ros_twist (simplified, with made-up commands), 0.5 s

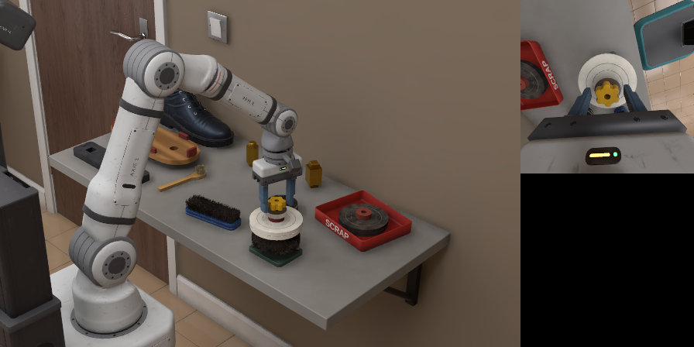R 518 -61 143, 0 -1 -100, -96 26 0, 60. Base. Camera -727 -1241 1169, 62 62 -48, 71 -71 1

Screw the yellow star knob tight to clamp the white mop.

twist: {linear: {x: -0.001, y: 0.001, z: 0.077}, angular: {x: 0.01, y: 0.01, z: 0.02}}
gripper: {position: 0.065}
cmd_vel: {linear: {x: 0.000, y: 0.000}, angular: {z: 0.000}}
